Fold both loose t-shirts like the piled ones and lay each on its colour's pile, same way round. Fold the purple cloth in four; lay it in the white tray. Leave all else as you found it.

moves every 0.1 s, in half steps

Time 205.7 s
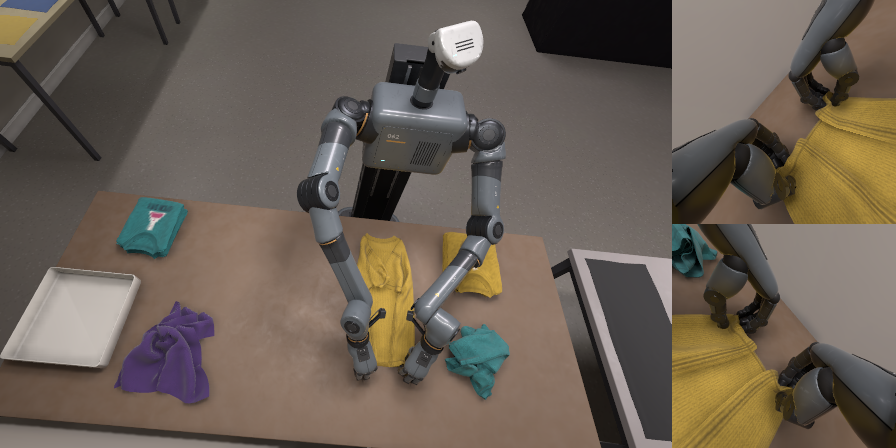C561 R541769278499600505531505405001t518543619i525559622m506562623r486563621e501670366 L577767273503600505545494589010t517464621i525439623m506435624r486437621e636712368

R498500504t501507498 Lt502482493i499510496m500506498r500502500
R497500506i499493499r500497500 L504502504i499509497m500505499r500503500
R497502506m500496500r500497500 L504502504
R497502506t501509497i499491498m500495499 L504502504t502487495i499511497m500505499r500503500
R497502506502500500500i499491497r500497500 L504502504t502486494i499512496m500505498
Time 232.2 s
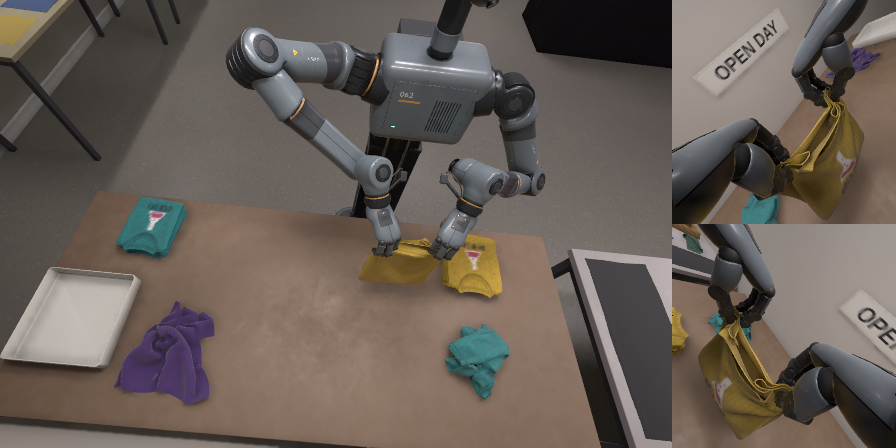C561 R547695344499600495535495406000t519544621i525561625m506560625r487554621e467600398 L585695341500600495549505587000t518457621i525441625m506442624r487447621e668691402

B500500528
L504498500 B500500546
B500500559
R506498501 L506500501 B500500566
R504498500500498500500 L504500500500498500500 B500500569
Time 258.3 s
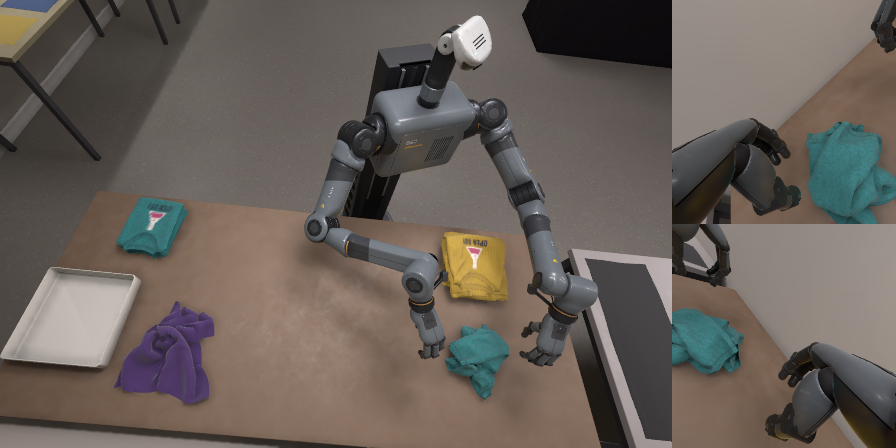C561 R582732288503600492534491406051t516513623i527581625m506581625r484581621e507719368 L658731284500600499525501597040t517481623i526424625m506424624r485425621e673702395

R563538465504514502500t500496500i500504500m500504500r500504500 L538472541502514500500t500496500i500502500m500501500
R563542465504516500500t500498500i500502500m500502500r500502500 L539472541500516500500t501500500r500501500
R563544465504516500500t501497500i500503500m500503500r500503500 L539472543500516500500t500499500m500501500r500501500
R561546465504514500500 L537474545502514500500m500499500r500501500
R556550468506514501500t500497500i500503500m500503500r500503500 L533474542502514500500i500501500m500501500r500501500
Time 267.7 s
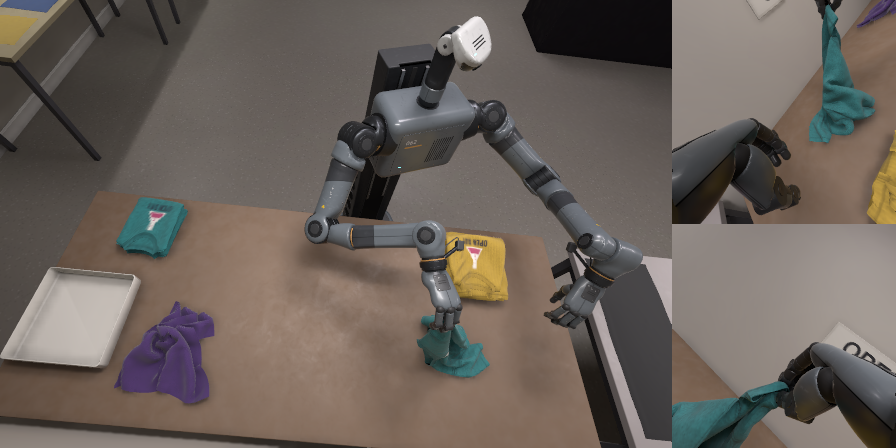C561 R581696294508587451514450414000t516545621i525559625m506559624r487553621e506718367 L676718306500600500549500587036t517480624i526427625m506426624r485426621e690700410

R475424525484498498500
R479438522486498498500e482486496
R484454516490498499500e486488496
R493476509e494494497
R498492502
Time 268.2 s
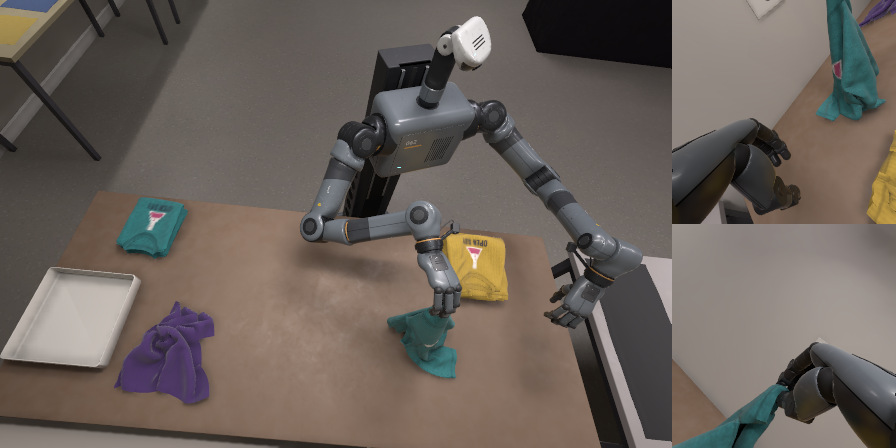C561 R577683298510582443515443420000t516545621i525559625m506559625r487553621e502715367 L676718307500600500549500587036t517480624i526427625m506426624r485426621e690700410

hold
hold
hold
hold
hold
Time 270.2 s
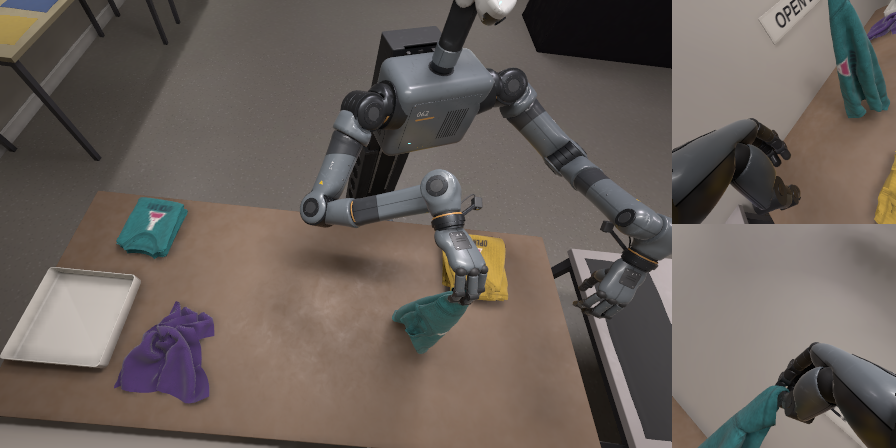C561 R577653297510582444515443419000t516545621i525559625m506559625r487553621e503687366 L676688306500600500549500587036t517480624i526427625m506426624r485426621e690672410

R500456502e498456500 L500456502e500456500
R500454500e500456498 L500454502e500456498
R500458500e500460500 L500458500e500458498
R500460500e500460502 L500460500e500458498
R500458502e500460502 L500460500e500458500
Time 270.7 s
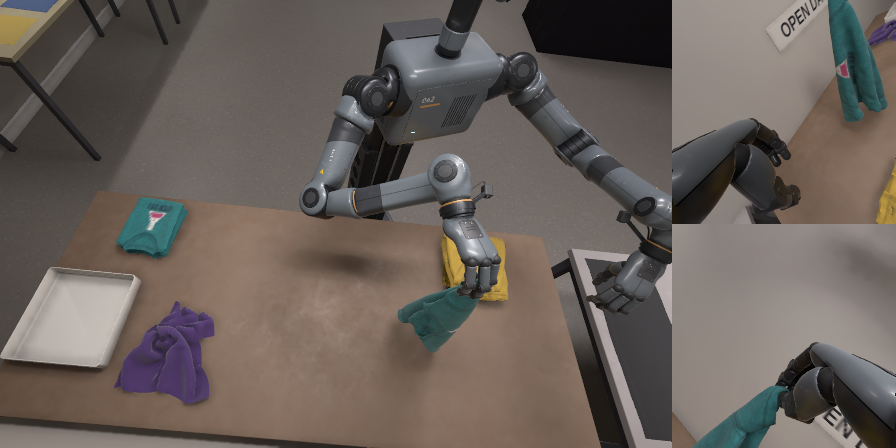C561 R577642297510582444515443419000t516545621i525559625m506559625r487553621e503676366 L676676306500600500549500587036t517480624i526427625m506426624r485426621e690661410

R500456502e500458500 L500456500e500456498
R500456502e500458500 L500456502e500458498
R500458500e498458500 L500458502e500458500
R500456500e500458500 L500458500e500456498
R500456500e500458500 L500456500e500456498
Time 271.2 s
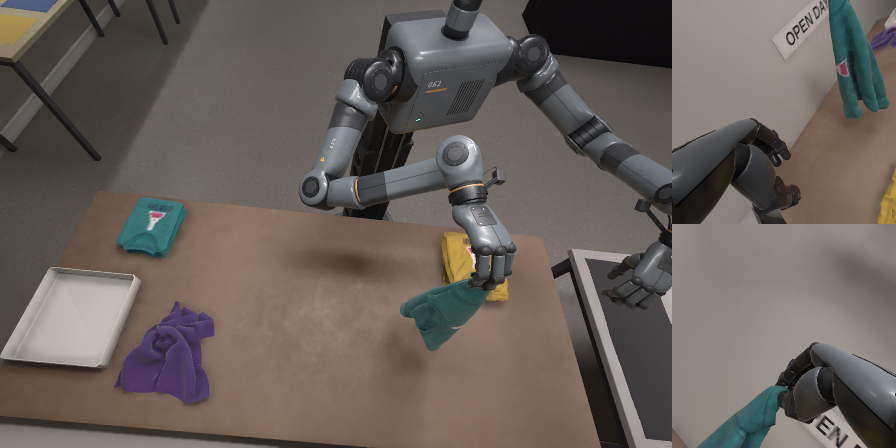C561 R577630297510582444515443419000t516545621i525559625m506559625r487553621e503664366 L676665306500600500549500587036t517480624i526427625m506426624r485426621e690649410

R500458500e500458500 L500458500e500458498
R500460500e498460502 L500460502e500460500
R500458502e498458502 L500458502e500458500
R500458502e498458502 L500458500e500456498
R500464502e498460504 L500464500e498460500
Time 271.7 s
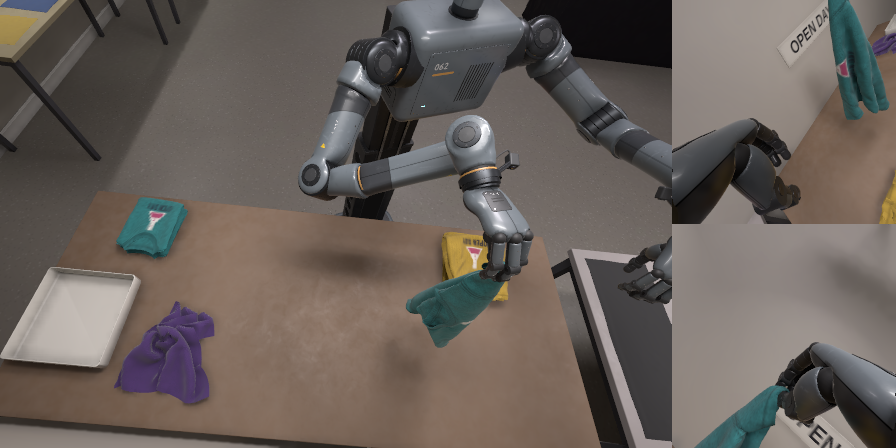C561 R577619297510582443515443419000t516545621i525559625m506559625r487553621e503653366 L676654306500600500549500587036t517480624i526427625m506426624r485426621e690638410

R500472500e495466505 L500472500e498466502
R500480500e498478504 L498482500e500476500
Re500492502 L498492500
hold
hold
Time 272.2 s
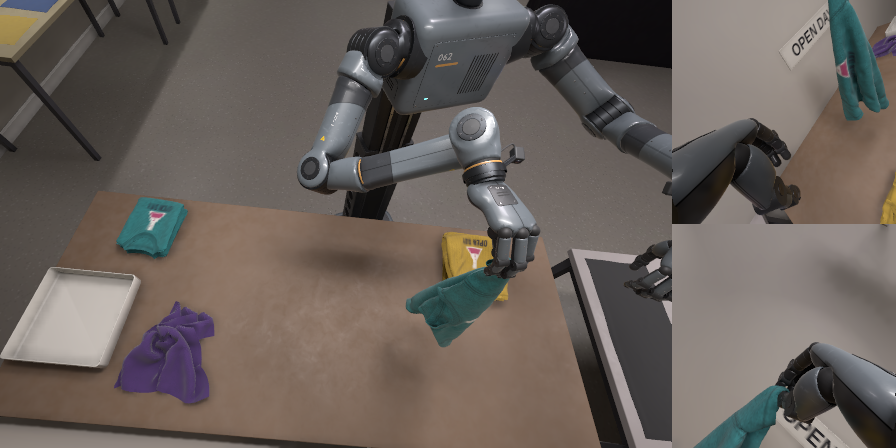C561 R577616297510582444515443419000t516545621i525559625m506559625r487553621e502648367 L676651306500600500549500587036t517480624i526427625m506426624r485426621e690633410

hold
hold
L500498502
hold
hold
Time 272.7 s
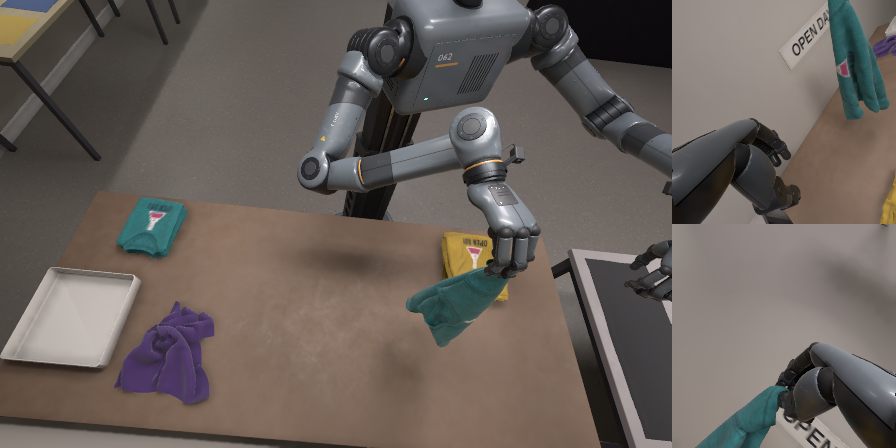C561 R577616297510582444515443419000t516545621i525559625m506559625r487553621e502648367 L676651306500600500549500587036t517480624i526427625m506426624r485426621e690633410

R500498500
hold
hold
hold
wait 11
B500500499
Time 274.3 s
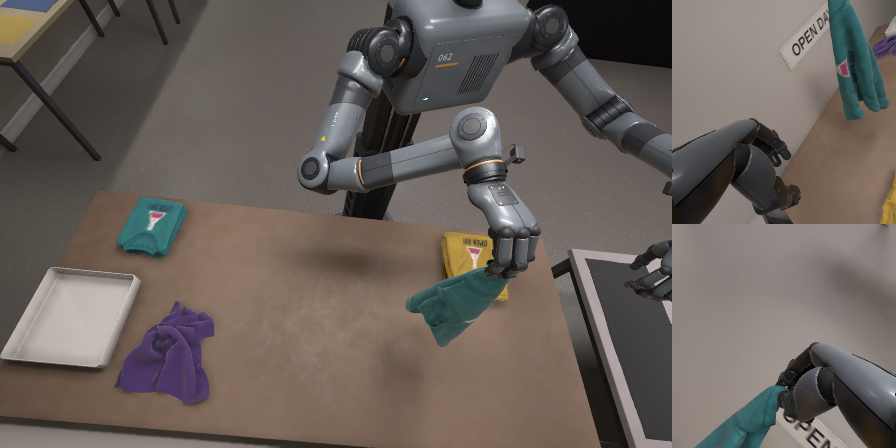C561 R577616297510582444515443419000t516545621i525559625m506559625r487553621e502648367 L676651306500600500549500587036t517480624i526427625m506426624r485426621e690633410

B500500493
B500500481
B500500467
R494500499 L494498497 B500500455
R490500499 B500500445
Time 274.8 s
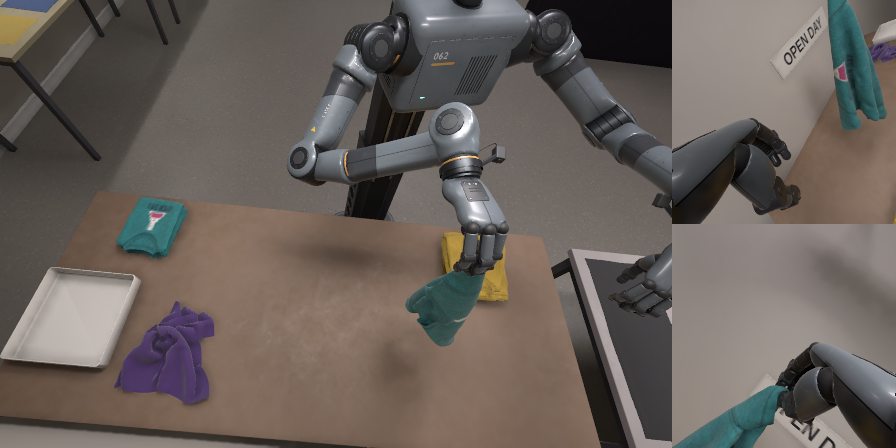C561 R561616298504582443506443418000t516545621i525559625m506559625r487553621e495648373 L660651297500600500558500581036t517480624i526427625m506426624r485426621e686633401

B500500437
B500500431
L498500502500502500500 B500500426
B500500423
B500500421
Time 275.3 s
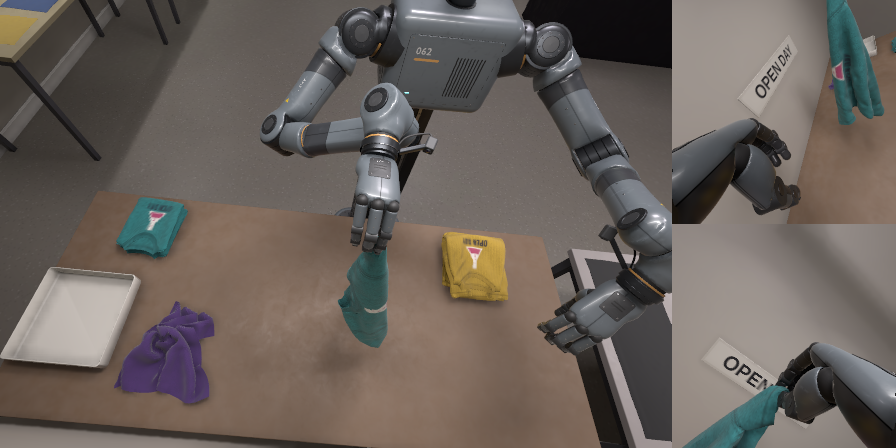C561 R524616306490582444487443419000t516545621i525559625m506559625r487553621e477648397 L620651281500600500576500564036t517480624i526427625m506426624r485426621e668633374

R498500502 B500500422
L498498502 B500500425
B500500432
B500500440
B500500449
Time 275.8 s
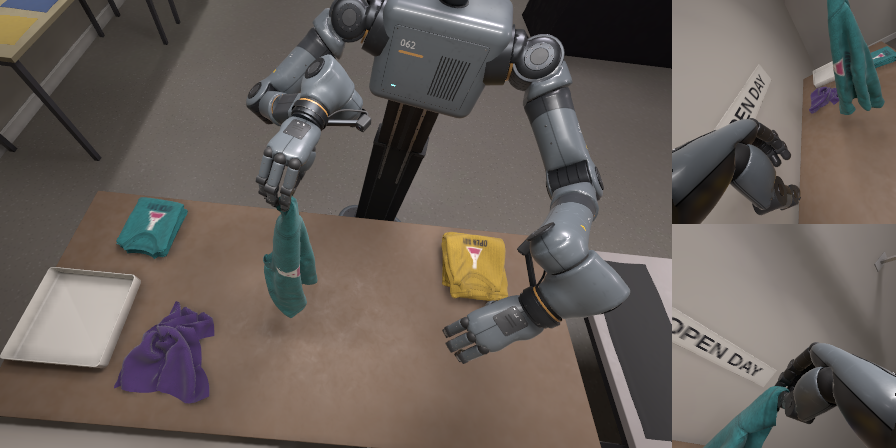C561 R484616328475582448464443426000t516545621i525558625m506559625r487553621e466648426 L569651277500600500592500540036t517480624i526427625m506426624r485426621e644633353

R506498501 L506498501 B500500460
L506500499 B500500471
R504498498 B500500483
R504498496 L506500499500498500500
hold
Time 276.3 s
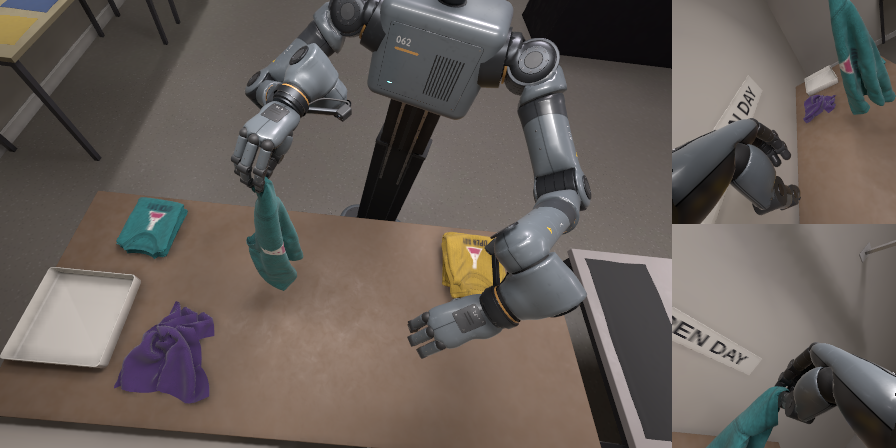C561 R475616335471582451459443429000t516545621i525558625m506559625r487553621e464648436 L556650278500600500594500534036t517480624i526427625m506426624r485426621e634633347

hold
hold
hold
hold
hold
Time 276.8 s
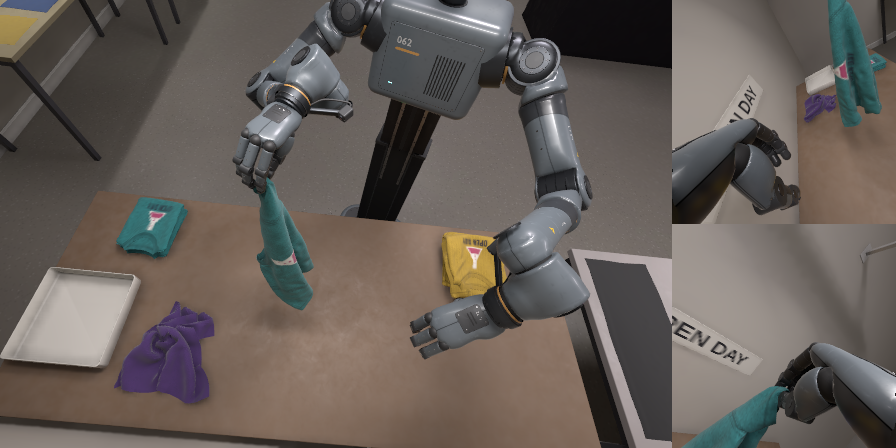C561 R476616334471582451459443429000t516545621i525558625m506559625r487553621e464648436 L557650277500600500594500534036t517480624i526427625m506426624r485426621e635633347

hold
hold
hold
hold
hold
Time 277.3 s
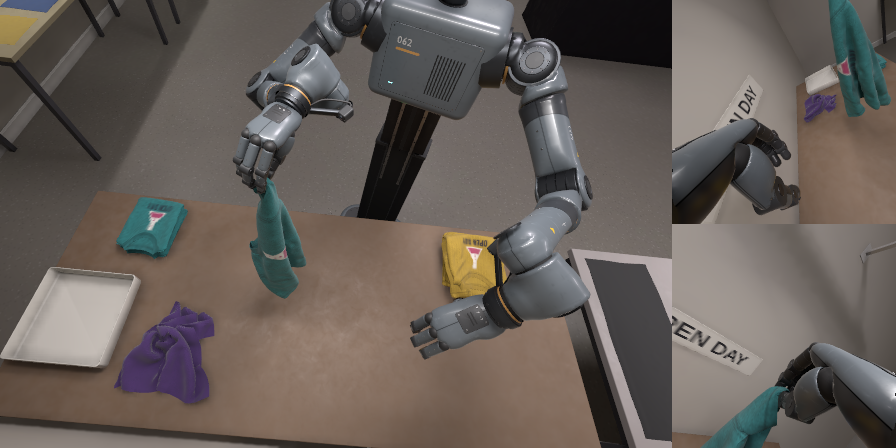C561 R476616334471582451459443429000t516545621i525558625m506559625r487553621e464648436 L557650277500600500594500534036t517480624i526427625m506426624r485426621e635633347

hold
hold
hold
hold
hold
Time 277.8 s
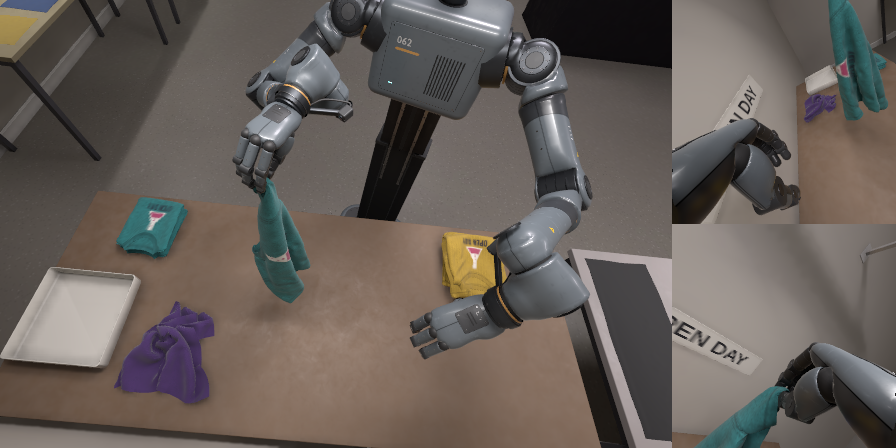C561 R476616334471582451459443429000t516545621i525558625m506559625r487553621e464648436 L557650277500600500594500534036t517480624i526427625m506426624r485426621e635633347

hold
hold
hold
hold
hold
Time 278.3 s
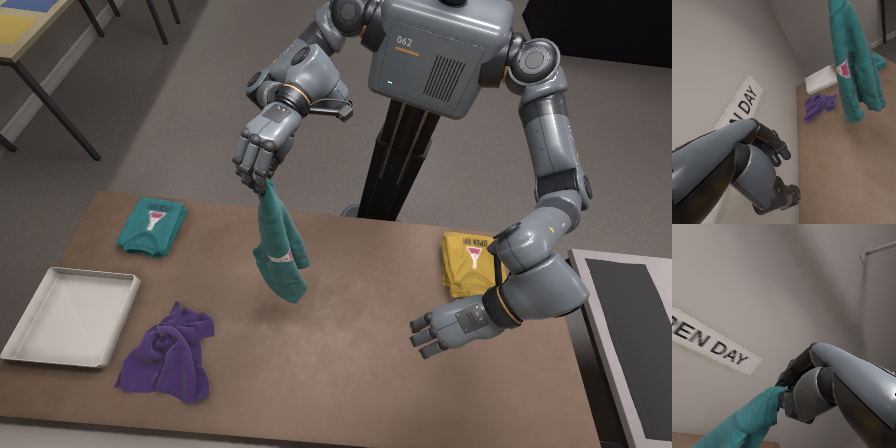C561 R476616334471582451459443429000t516545621i525558625m506559625r487553621e464648436 L557650277500600500594500534036t517480624i526427625m506426624r485426621e635633347

hold
hold
hold
hold
hold
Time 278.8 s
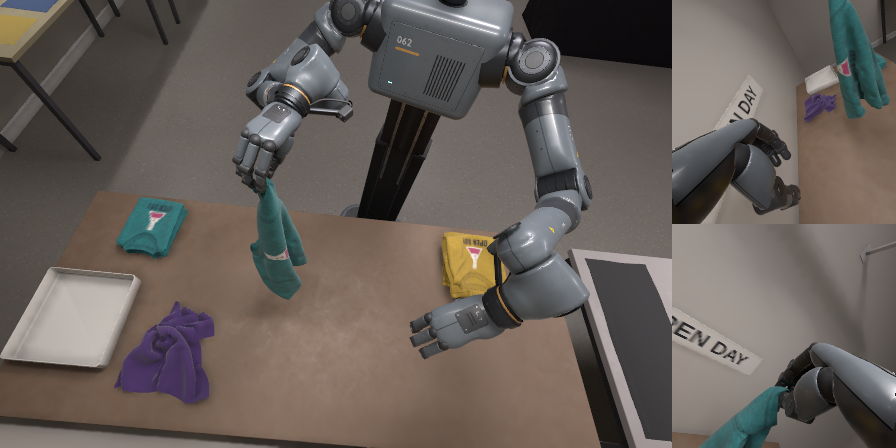C561 R476616334471582451459443429000t516545621i525558625m506559625r487553621e464648436 L557650277500600500594500534036t517480624i526427625m506426624r485426621e635633347

hold
hold
hold
hold
hold
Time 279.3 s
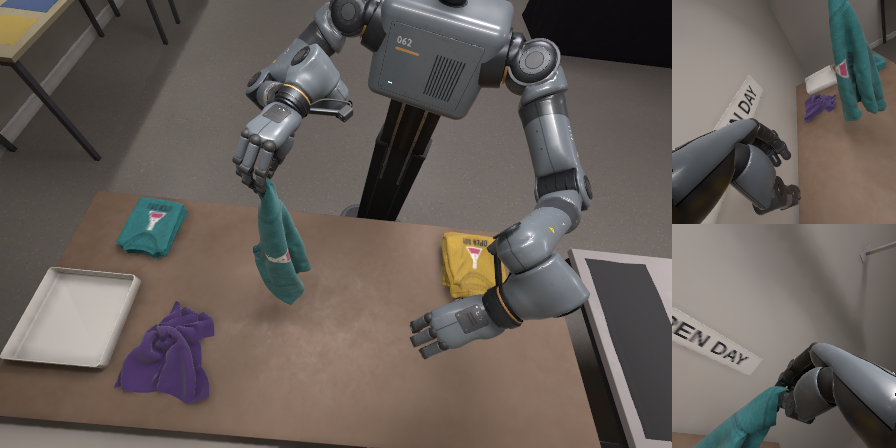C561 R476616334471582451459443429000t516545621i525558625m506559625r487553621e464648436 L557650277500600500594500534036t517480624i526427625m506426624r485426621e635633347

hold
hold
hold
hold
hold
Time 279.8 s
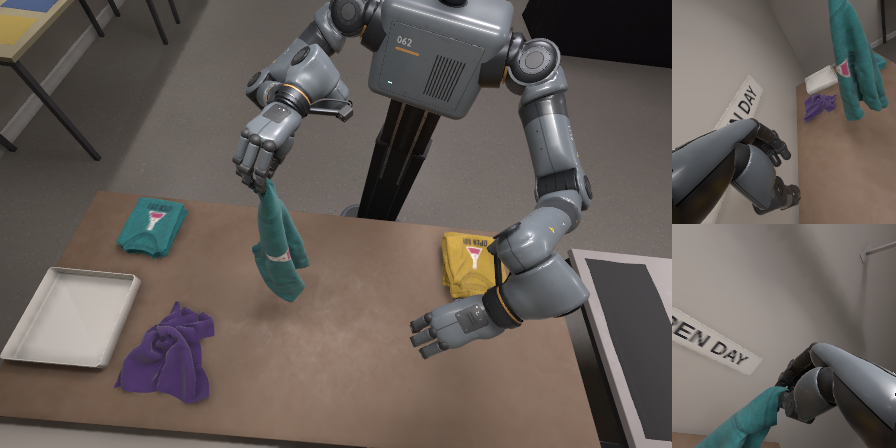C561 R476616334471582451459443429000t516545621i525558625m506559625r487553621e464648436 L557650277500600500594500534036t517480624i526427625m506426624r485426621e635633347

hold
hold
hold
hold
hold
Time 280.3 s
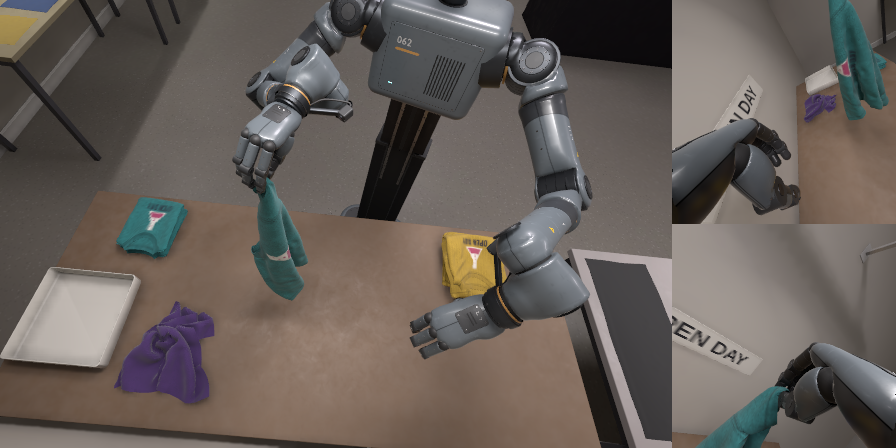C561 R476616334471582451459443429000t516545621i525558625m506559625r487553621e464648436 L557650277500600500594500534036t517480624i526427625m506426624r485426621e635633347

hold
hold
hold
hold
hold
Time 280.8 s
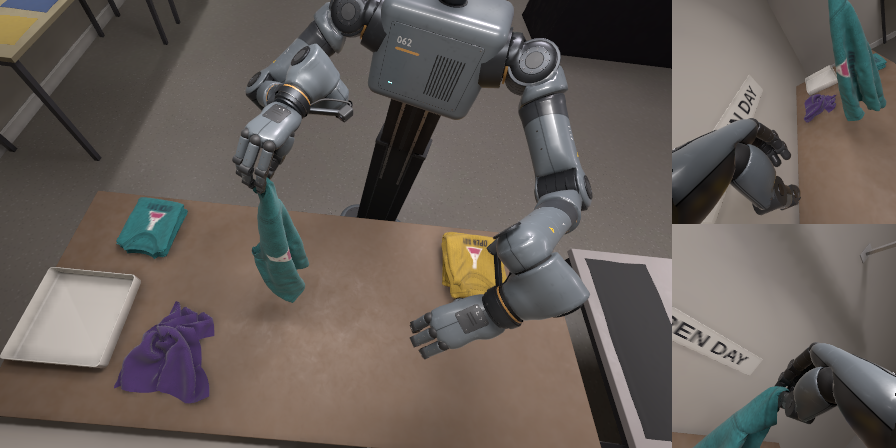C561 R476616334471582451459443429000t516545621i525558625m506559625r487553621e464648436 L557650277500600500594500534036t517480624i526427625m506426624r485426621e635633347

hold
hold
hold
hold
hold
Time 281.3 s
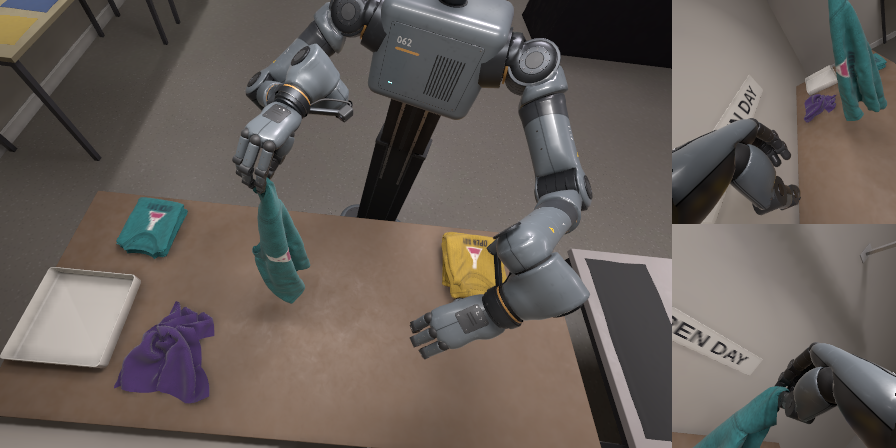C561 R476616334471582451459443429000t516545621i525558625m506559625r487553621e464648436 L557650277500600500594500534036t517480624i526427625m506426624r485426621e635633347

hold
hold
hold
hold
hold
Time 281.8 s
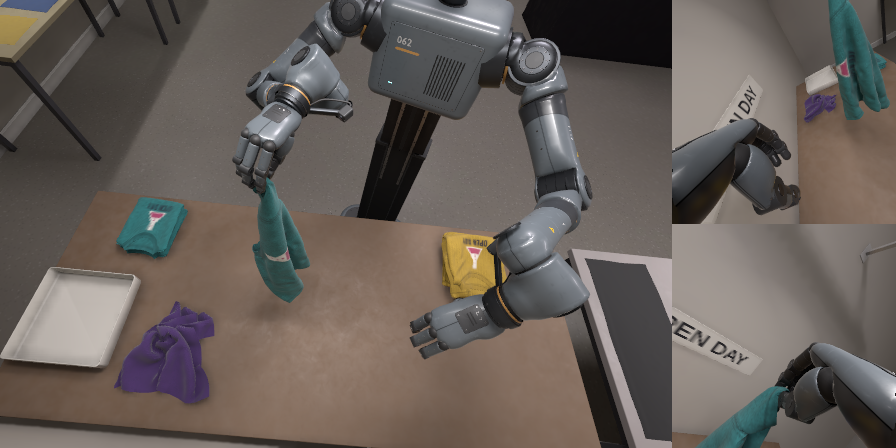C561 R476616334471582451459443429000t516545621i525558625m506559625r487553621e464648436 L557650277500600500594500534036t517480624i526427625m506426624r485426621e635633347

hold
hold
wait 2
R506500499504494498500 L514500504
R512500497508488499500 L531502510500498500500
R519500496512480497500 L548504516500496500500m500501500
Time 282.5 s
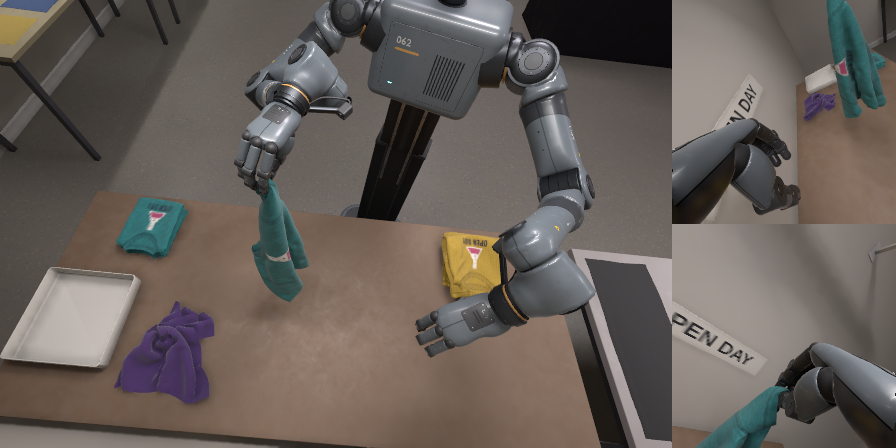C561 R477616334475584452463446424000t516545621i525558625m506559625r487553621e464647435 L561651279500600500594500535036t517480624i526427625m506426624r485426621e637633348

R525502497516474498500 L560506519500494500500
R527502495519472496500 L564508520500494500500
R527502493521472496500 L564508522500494500500i500501500r500501500
R527504493521474496500 L562508521
R527506493519472496500 L560510521502496498500
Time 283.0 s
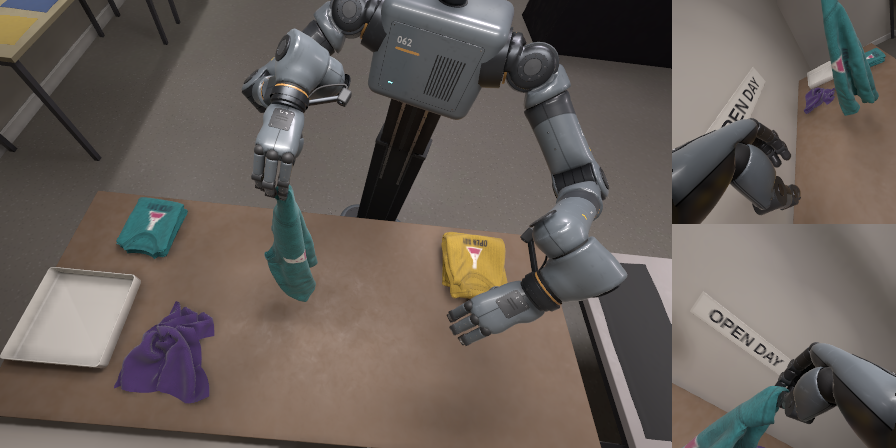C561 R485618333488592464483462409000t516545621i525558625m506559624r487553621e462644431 L578653284500600499592500539035t517480624i526428625m506427624r485427621e652637356

R527506491519472496500t504520490 L560510521502494498500
R529504491519472496500 L558510521500494500500
R529504491519472496500 L558512523500494500500t500499500
R529504491519472496500 L558512523
R531506492519472496500 L556512525502496500500
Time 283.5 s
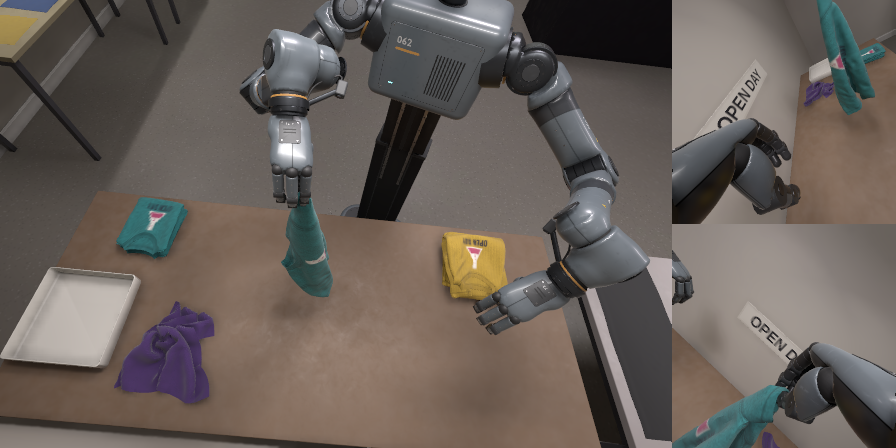C561 R493619330499598479508479403000t516545621i525558625m506559624r487553621e463639424 L593656290500600500590501544035t517479624i526428625m506427624r485427621e664639366

R531506492518472498500 L554512522500494498500
R531506492518472502500 L552514524500494498500m500501500
R533508492515472506500 L554514524
R535508490515472506500 L553516526502496500500
R537508490515472508500 L551516526502494500500r500501500
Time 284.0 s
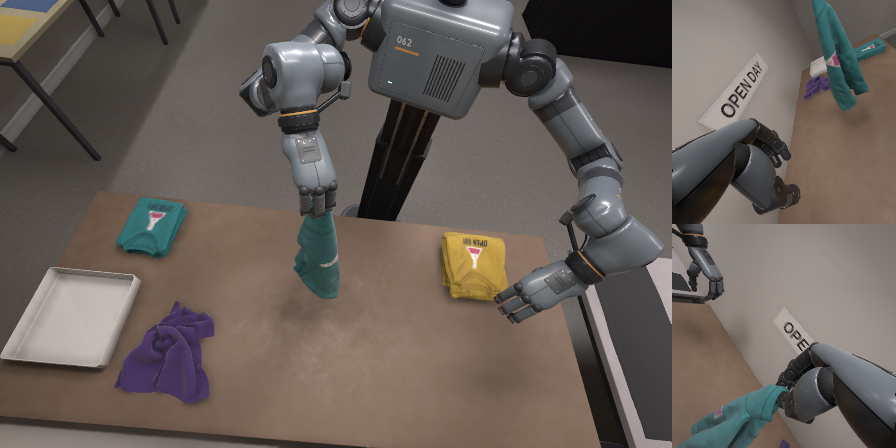C561 R502622328500600495534495406000t516545621i525558625m506558624r487553621e465634416 L608660297500600500588500548034t517479624i526428625m506428624r485427621e673640378

R537508490513470508500 L551518526500494500500t500499500
R537510490513470508500 L551520528500496498500
R539512491513470508500 L549520528500496498500
R537510490513472510500 L547520528500496500500
R539510491515472510500 L547520528502496500500i500501500
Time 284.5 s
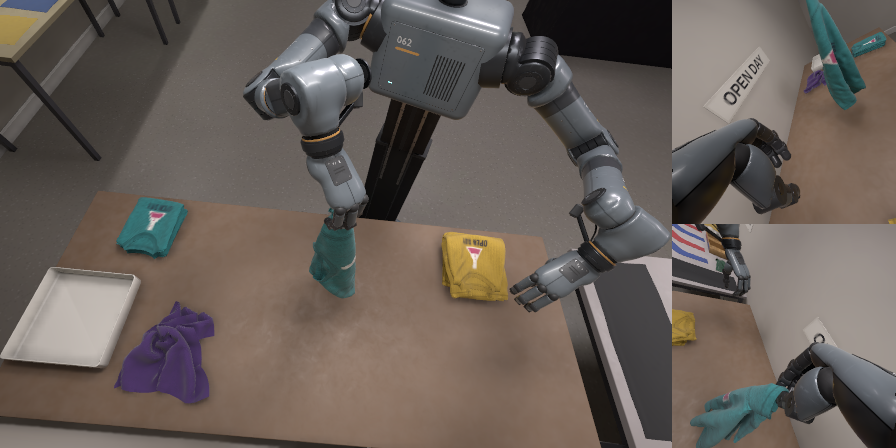C561 R512625326491599507558511419000t516545621i525558625m506558624r487553621e470627407 L621665304500600499585501552033t517478624i526428625m506428624r485428621e679642391

R539512491515470508500 L545520527502496498500
R541512491513470508500 L541520527500496498500
R537510490513474508500 L537518525500496500500
R523506495507484505500 L522510517
hold
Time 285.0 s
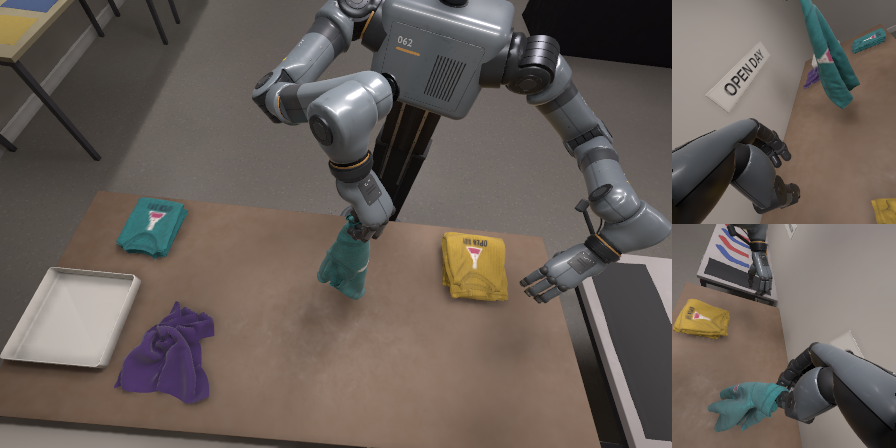C561 R521627324483597514573522435000t516545621i525558625m506558624r487553621e476622399 L630670309499600500584501554033t517478624i526429625m506428624r485428621e681644402

hold
R496500502500500500500
hold
hold
hold
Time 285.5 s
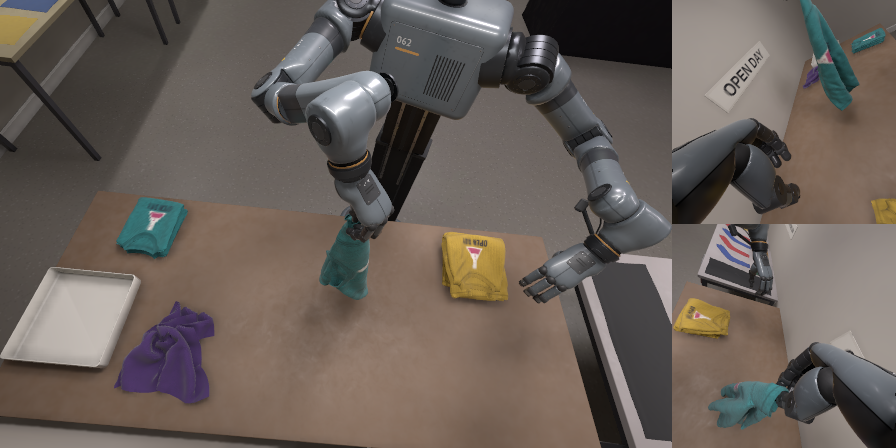C561 R520627324483597514573522435000t516545621i525558625m506558624r487553621e476622399 L630670309500600500584500554033t517478624i526429625m506428624r485428621e681644401

hold
R517504496504488504500 L515506510500498500500m500501500
R533510494505474509500e518476480 L528514521500496498500
R543512491505468509500e517462478 L535520526500496500500
R545512491505468509500 L535520526500496500500r500501500
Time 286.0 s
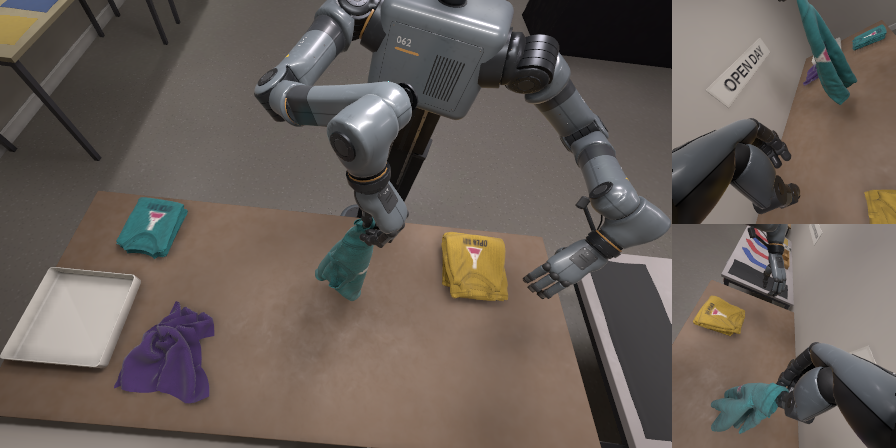C561 R527630322475596514582529450000t516545621i525558625m506558624r487553621e479617395 L635673313500600500583500556032t517478624i526429625m506429624r485428621e682645407

R545512491503468508500 L533518526500496500500t500499500
R545512493503468508500 L531518526
R541512493503468510500 L529518526500498500500
R541512493503468510500 L525516525500496498500e504496535
R543512493501468508500 L523516523500496498500i500501500
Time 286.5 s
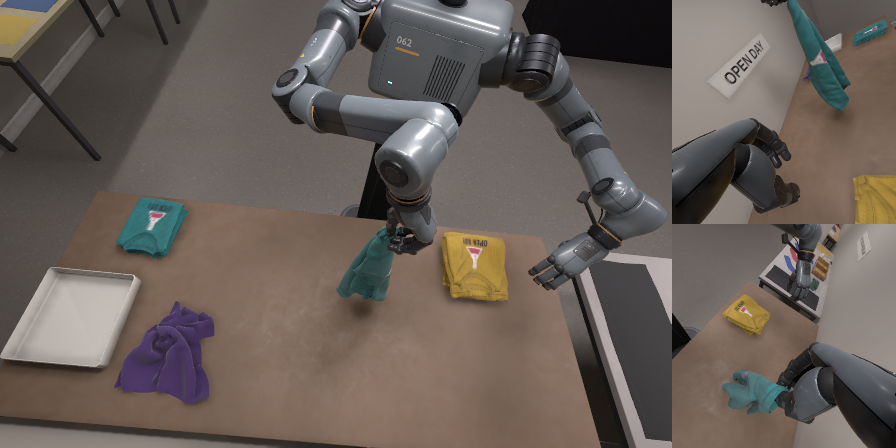C561 R538633320463593508590538478000t516545621i525558625m506558624r487553621e489612389 L643677320501600500581500559032t517477624i526429625m506429624r485429621e682646417

R543512493501468508500 L522514521502496500500
R541512495503466510500 L518512518
R539510495503466508500e538470484 L514510516500498500500
R535510496501468506500e528464487 L510508515
R532508498500468504500e523468491 L509506513500498500500
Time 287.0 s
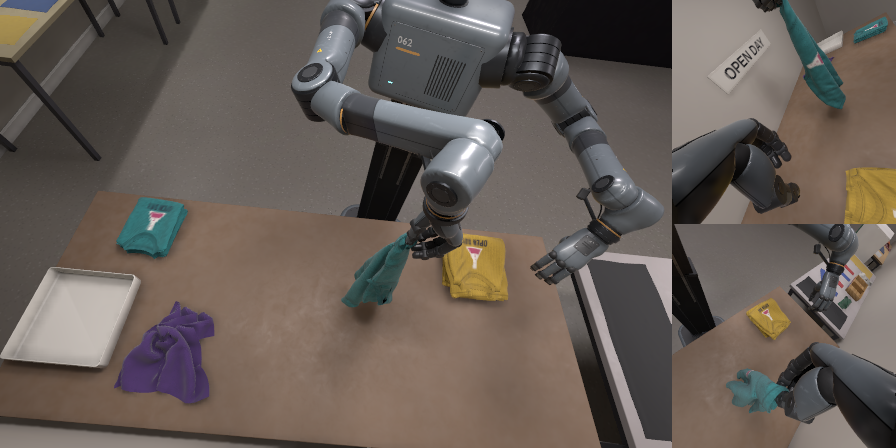C561 R548636318456590498590544504000t516545621i525558625m506558624r487553621e499606385 L647680324500600500580500561031t517477624i526430625m506429624r485429621e682646424

R530508500498466502500e519474494 L507506513500498500500
R530508498498466500500e519472494 L507506513500498500500
R530508498500466500500e521472494 L505504511500498500500
R530508498500466502500t504520491e527472497 L505504511
R529506497498466502500e525474495 L505504509500498498500
